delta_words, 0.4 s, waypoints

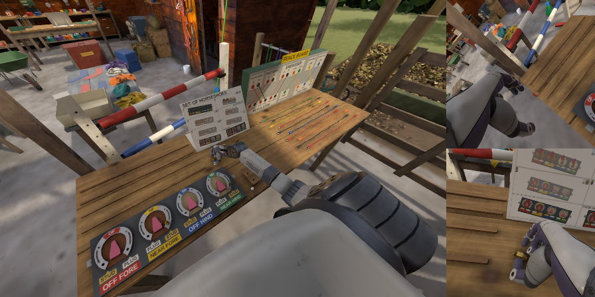R -63 698 533, -45 88 -14, -34 -2 94, 14, tips 17 26 106, 17 67 108, 6 44 74, -10 40 66, -21 39 60. L -599 377 99, 0 100 0, 23 0 -97, 67, tips 15 -6 124, 24 -87 126, 6 -88 125, -10 -41 66, -22 -39 60. Base. Camera 1573, 0 75 67, 100 0 0

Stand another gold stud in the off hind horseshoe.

R left 2 down 22 close 1t500499500i500500499m500500500r500500500l500500500 Lt500500500m500500500r500500500l501500499 B500500500
